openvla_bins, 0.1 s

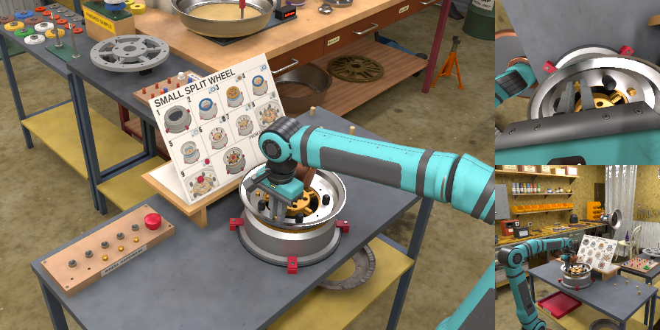R 73 123 1316, -2 80 60, -73 -42 54, 13. Base. Camera 986, 2 -80 -60

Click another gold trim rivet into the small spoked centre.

128 128 128 128 128 128 6 128 128 128
